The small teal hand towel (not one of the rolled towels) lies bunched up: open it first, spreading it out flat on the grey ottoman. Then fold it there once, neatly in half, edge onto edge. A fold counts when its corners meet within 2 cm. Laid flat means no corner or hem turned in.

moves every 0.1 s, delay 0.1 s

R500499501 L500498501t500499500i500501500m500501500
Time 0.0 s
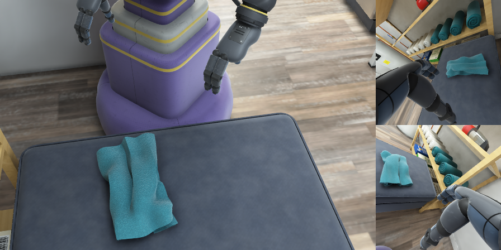C550 R440662466501600501442501418083t517489604i526592607m507592607e404634542 L518647406500600500557500582083t517511604i526408607m507408607e586586474

R494499502 L495499499500498500500t500489501i500512500m500512500
R485498504 L488501495500494500500
R476498507 L479503491500490500500t500485501i500511500m500511500e489513479
R469498509 L472504487499486500500t500487500i500511500m500511500e483518472
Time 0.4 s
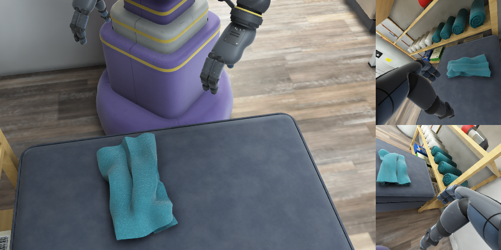C550 R436662466501600501442501418083t517489604i526592607m507592607e402634543 L514647405500600500552500585068t517501605i526418607m507418607e584588472

R464498509 L469504485499485500500t500487500i500512500m500512500
R463499509 L469504485499484500500t500487500i500512500m500512500
R464499509 L469504485499484500500t500489500i500512500m500512500
R462498510e471494516 L467504485499484500500t500496499i500503499m500501499e457545487
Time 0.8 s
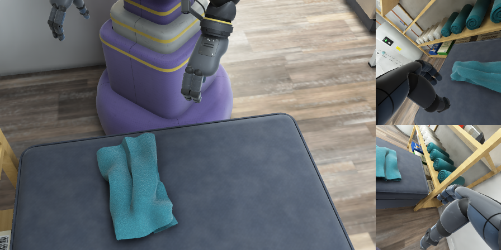C550 R421662470501600501442501418083t517489604i526592607m507592607e391634549 L502650398500600499531501595039t517486606i526432607m507432607e575598461

R457498511e467491518 L462505482500482500500t501484497i500512497m500506499e446548487
R452498513e465489522 L456506480500480501500t500498500i500504500m500504500
R450498513e467487524 L455505479499479501500t501491498i500509498m500505499
R453498512e470486522 L458504480498480500500t502480493i500517494m500510498
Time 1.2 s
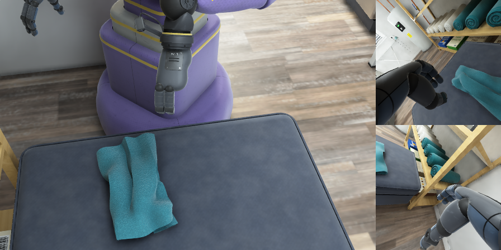C550 R401662475501600501442501418083t517489604i526592607m507592607e378630558 L485653390500600499504501600022t517476605i526440606m507440606e554617455

R464498509 L468503485499484500500t500504501i500499501m500499501
R476499506 L479502491499490500500
R489498504 L490500496499495500500
R498499502
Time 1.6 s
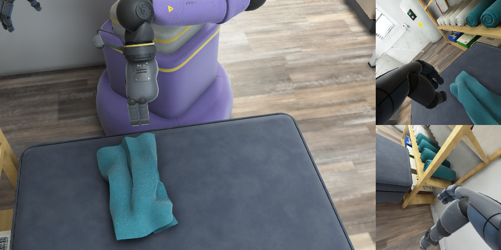C550 R387662478501600501442501418083t517489604i526592607m507592607e368625565 L472655384501600498483502599020t517476605i526441606m507441606e532624450

Li500499500m500499500
hold
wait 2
R501498501 L502498501
hold
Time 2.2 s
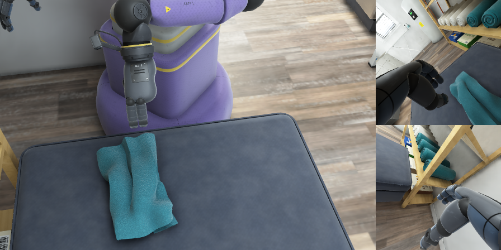C550 R387662478501600501442501418083t517489604i526592607m507592607e368625566 L472655384501600498483502598026t517480606i526439607m507439607e531624450

hold
L501498501
hold
hold
R500501501 L500501501
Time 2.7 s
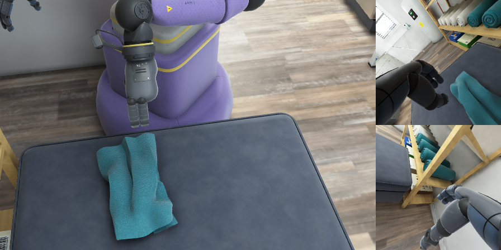C550 R387662478501600501442501418083t517489604i526592607m507592607e368625566 L473655384501600498483502598026t517480606i526439607m507439607e532624450

R500506501e507511502 L500506501e494511504
R500512501e513522504 L500512501501500500500e491521506
R501518501e514529503 L500518501e491527506
R500521501500500500500e513529503 L500521500e492528506
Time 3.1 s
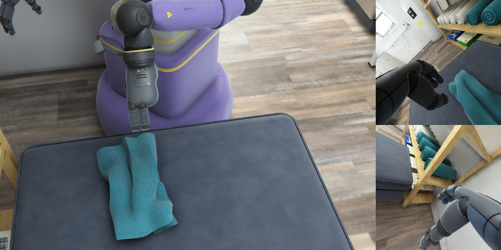C550 R387666478501600501442501418083t517489604i526592607m507592607e371630567 L473659384500600499483501598026t517480606i526439607m507439607e530628452

R500526501e514529503 L500526501e492529507
R500524500e511528502 L500524501e493528506
R500520501500500500500e508526500 L500520501e494526503
R501519501e507525500 L500519500e495525502
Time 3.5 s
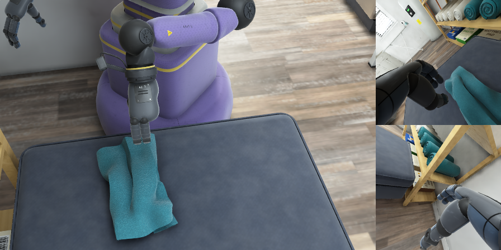C550 R387677478501600501442502418083t517489604i526592607m507592607e376642569 L473670384501600499483501598026t517480606i526439607m507439607e527641455

R500520501e507524500 L500519501e495525502
R501521501e507524500 L500520501e494525502
R501518500e506524499 L501518501e495525502
R500517500e507524499 L501518500e495524501
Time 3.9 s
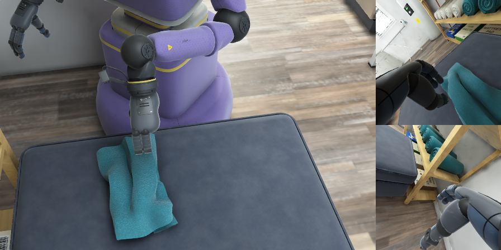C550 R388686478501600501442502418083t517489604i526592607m507592607e379653569 L472680384501600499483501598026t517480606i526439607m507439607e525652456

R500519501e507524500 L500518501e494525502
R500520501e508524501 L500520501e493525503
R500519501e508523500 L500519501e493525502
R501519501e509523500 L501518500e493524503
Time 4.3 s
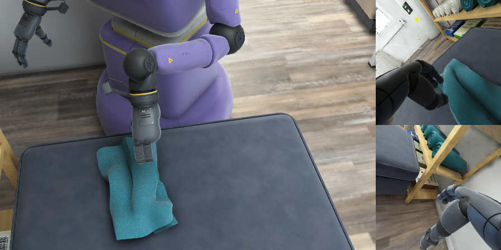C550 R388695478501600501442502418083t517489604i526592607m507592607e382663570 L473689384501600499483501598026t517480606i526439607m507439607e523662458

R500519500e511523500 L500518501e492525504
R500518500e512522500 L500517501e492525504
R500515501e513522500 L500514501e491525504
R501511501e514521499 L501510500e490524503
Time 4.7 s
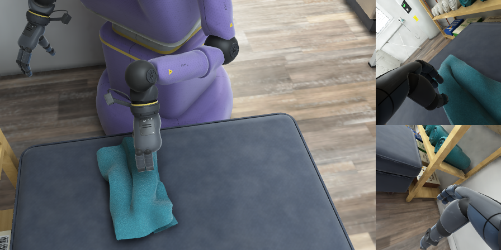C550 R387703478501600501442502418083t517489604i526592607m507592607e387673570 L473697384500600499483501598026t517480606i526439607m507439607e521673460

R500505500499500501500e514513499 L500504500499500500500e489516504
R500500500e511505500 L500499501e492506504
hold
hold
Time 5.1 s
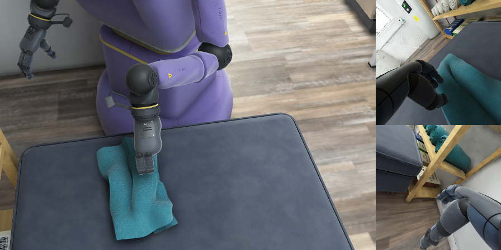C550 R387705478501600500442501418083t517489604i526592607m507592607e393679571 L473698384500600498483502598026t517480606i526439607m507439607e517680462

L500501500
hold
L500504500
L500512500
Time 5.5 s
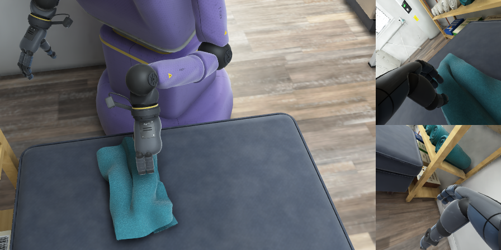C550 R387705478501600500442501418083t517489604i526592607m507592607e393679571 L473699384501600498483502598026t517480606i526439607m507439607e517680462

L500520500
L500526500
L499527500
L499522501
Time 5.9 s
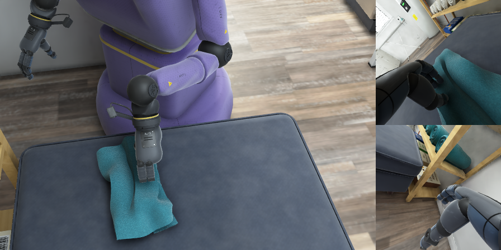C550 R387705478501600500442501418083t517489604i526592607m507592607e393679571 L472708383501600498483502598025t517480606i526440607m507440607e517680464

L501519502
L501513501t499500500
L502509502m500499500
L502508502
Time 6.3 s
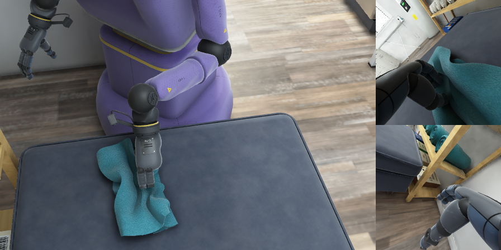C550 R387705478501600500442501418083t517489604i526592607m507592607e393679571 L472713383500600497483503598025t519480606i526440606m507440606e517680466

Lt497500500
Lt496500500i500498501m500498501
hold
L504507503t495500500
L507507503
L515507503t495501500i500498501m500498501
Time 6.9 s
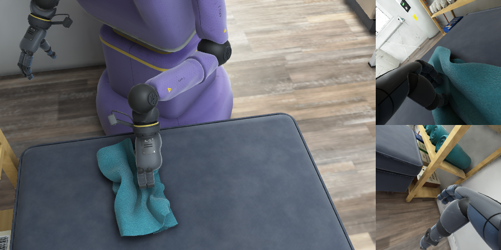C550 R387705478501600500442501418083t517489604i526592607m507592607e393679571 L472713383500600497483503598025t519480605i526440606m507440606e517680466

L525507503t494501500m500498501
L534508503i500498501
L538508504t493501500m500498501
L542508504
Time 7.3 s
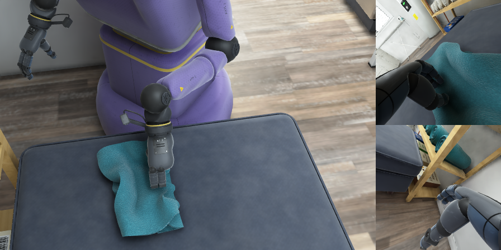C550 R387705478501600500442501418083t517489604i526592607m507592607e393679571 L481713383500600497483503599026t518480606i526439606m507439606e522679468

L544508504i500499500m500498501e531490509
L545508505
L546508505i500499500
L547508505t493500500i500500501m500498501
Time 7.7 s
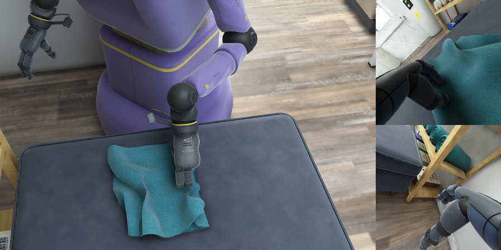C550 R387705478501600500442501418083t517489604i526592607m507592607e393679571 L496713384500600496483503599027t517481606i526439606m507439606e534675471

L547508505i500501500
L546508505i500500501
L546508505t496499499i500499500
L546508505t496498499i500499500
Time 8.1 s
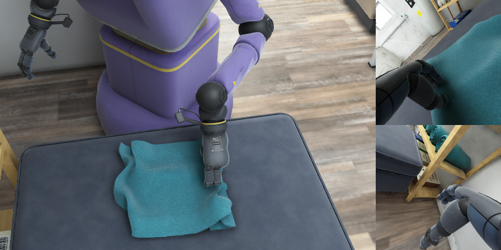C550 R387705478501600500442501418083t517489604i526592607m507592607e393679570 L514714385500600496483504599027t515482606i526439606m507439606e545670476

L547508505t497498499i500499500
L547508505i500500501
L546508505i500501500
L546508506t497498500i500501500
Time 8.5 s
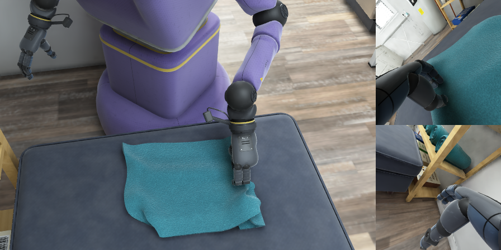C550 R387705478501600500442501418083t517489604i526592607m507592607e393679570 L531714386500600496484504599027t515481605i526439606m507439606e554662480

L546507506t498498500
L546507506e518480502
L546508506e517480500
L545508506e515481499
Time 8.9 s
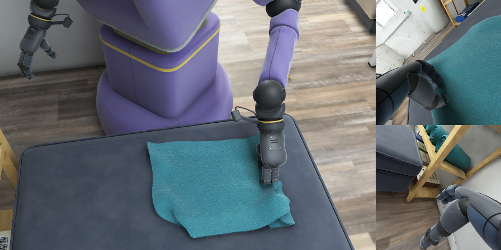C550 R387705478501600500442501418083t517489604i526592607m507592607e393679570 L548714386500600496484504599027t516481606i526439606m507439606e562654482

L545508506
L540508506
L531508506
L521508505t497498499
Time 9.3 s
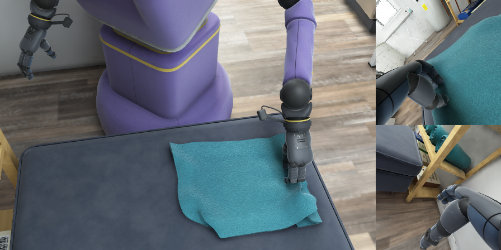C550 R387705478501600500442501418083t517489604i526592607m507592607e393679570 L563713387500600496484504599027t517481606i526439606m507439606e568646482

hold
hold
hold
hold
L505497505t497497500m500498502
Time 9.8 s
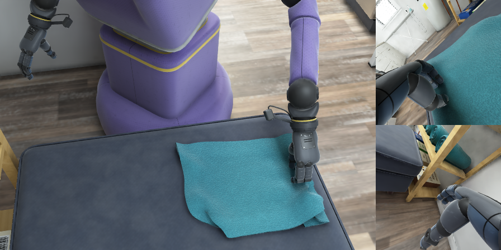C550 R387705478501600500442501418083t517489604i526592607m507592607e393679570 L566714387500600496484504599027t517481605i526439606m507439606e570644481

L504486504
L496474499i500501500
L485466492499500500500t499500500m500499501
L470474484498500500500t502502500m500500499
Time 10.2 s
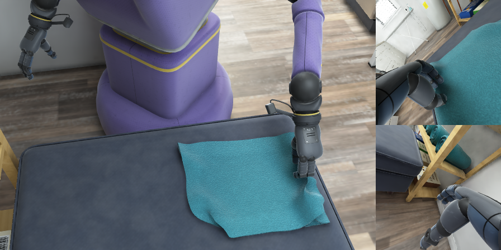C550 R388705478501600501442501418083t517489604i526592607m507592607e393679570 L566706387501600498483502598025t514478605i526438607m507438607e571641483

L459488477497500500500m500501499
L452496473497500499500
L449499472496500499500
L448499472496500499500
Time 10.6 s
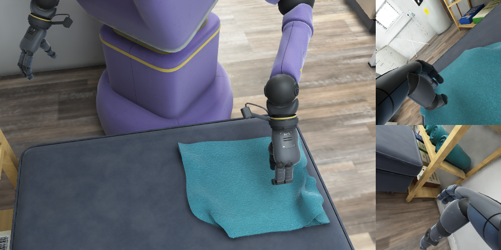C550 R387705478501600501442501418083t517489604i526592607m507592607e393679570 L548702377501600494483507598026t516480605i526439607m507439607e568647476

L449499472496500500500
L449500472496500500500t501500500e476519464
L449501472497500500500e472518463
L451504473498500499500
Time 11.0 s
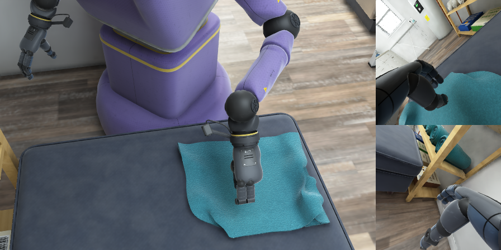C550 R387705478501600500442501418083t517489604i526592607m507592607e393679571 L525702364502599488482512598026t516480605i526439607m507439607e558658462

L453507475498501500500
L463507480
L476505487
L488502494500500500500
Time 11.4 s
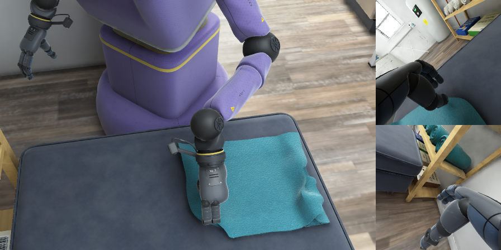C550 R387705478501600501442501418083t517489604i526592607m507592607e393678571 L508705354502599486483514598026t517480605i526439607m507439607e545665449

L495500499
hold
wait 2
R500499501
L502503501
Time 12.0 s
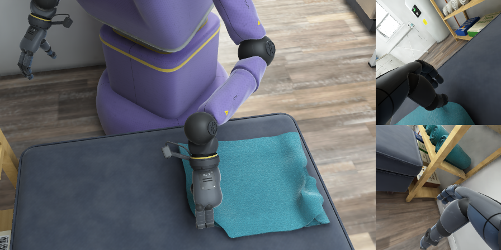C550 R387705478501600501442501418083t517489604i526592607m507592607e393678571 L506706353502599486483514598026t517480605i526439607m507439607e542666447

L505510500
L507518500
L507522501
L505520501
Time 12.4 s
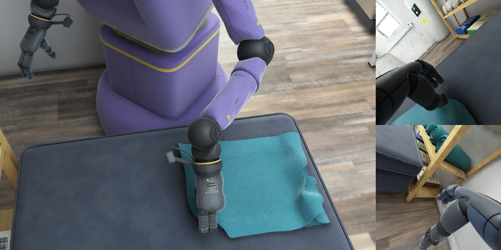C550 R387705478501600501442501418083t517489604i526592607m507592607e393678571 L508712353502599486483514598026t517480605i526439607m507439607e541666448

L501512499
L496506495
L489507491
L485507487
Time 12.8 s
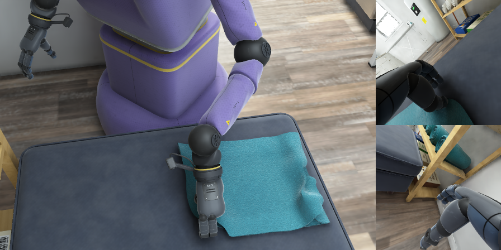C550 R387705478501600500442501418083t517489604i526592607m507592607e393678571 L508715351503599486483514598031t512485605i526439607m507439607e539667447

L482506485t508492501
L482506486t512490501
L484506489t515489501
L489506493t517488500
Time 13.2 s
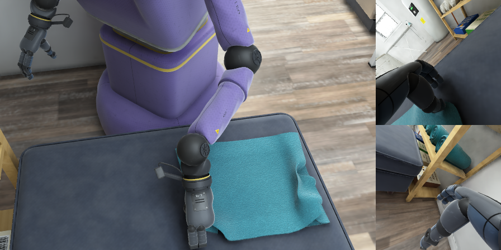C550 R387705478501600500442501418083t517489604i526592607m507592607e393678571 L501715345503599487483513598032t507486605i526439607m507439607e533668441

L494506497t518488500
Lt518488499
L497506501t518489499
Lt517490498
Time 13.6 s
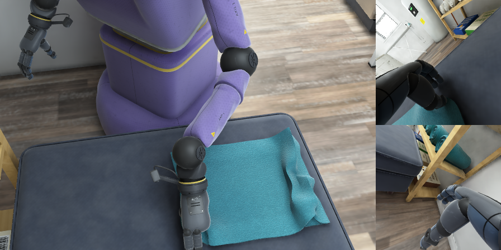C550 R387705478501600500442501418083t517489604i526592607m507592607e393678571 L500715344503599487484513598026t514480606i526439607m507439607e530668439

hold
Lt512495499
L499499501t509499500
L499492501t507501500e504498498
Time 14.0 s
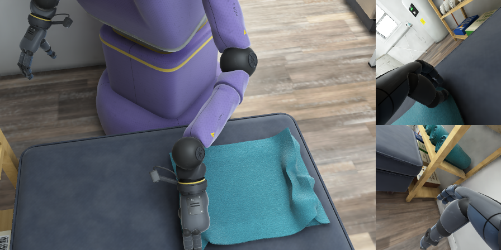C550 R387705478501600500442501418083t517489604i526592607m507592607e393678571 L499716344503599487483514598018t523473604i526439607m507439607e530668439

L504483496t503504501
L511476491t496505501
L513479488t491506501
L512487489t490505501
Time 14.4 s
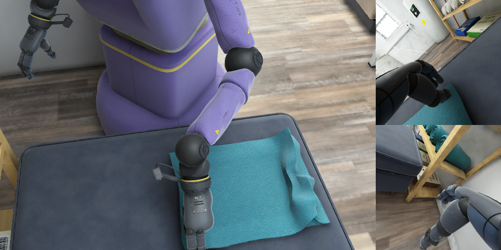C550 R387705478501600500442501418083t517489604i526592607m507592607e393679571 L502709341502599486483514598022t526476605i526439607m507439607e533666438

L508494493
L503496497t496502500
hold
hold
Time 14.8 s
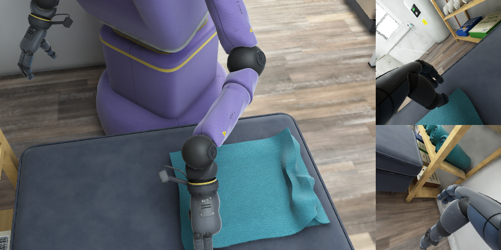C550 R388705478501600500442501418083t517489604i526592607m507592607e393679571 L505707338502599486483514598026t517480606i526439607m507439607e534664435

hold
hold
L499499502
L498499502
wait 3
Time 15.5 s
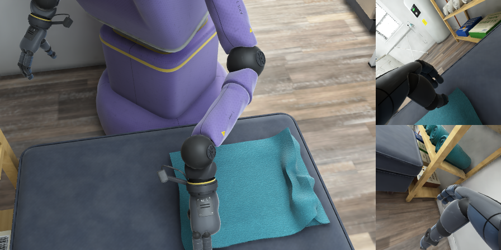C550 R387705478501600501442501418083t517489604i526592607m507592607e393679571 L504707338502599486483514598026t517481606i526439607m507439607e534664435

L498498515501500500500
L496499531503500501500
L494501545505500501500
L492502554506500501500
